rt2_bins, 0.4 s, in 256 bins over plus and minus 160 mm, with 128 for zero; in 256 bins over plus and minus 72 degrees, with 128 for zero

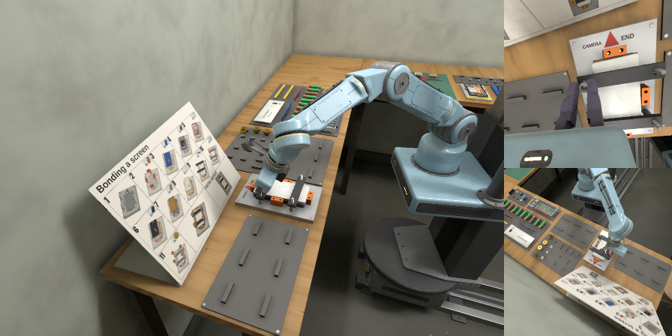R 679 376 77, 40 -8 -91, -19 -98 0, 14. Base. Camera 582 1012 619, 15 -79 -60, -99 -17 -3

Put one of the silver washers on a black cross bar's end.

0 129 128 121 128 128 128 214 128 128 128
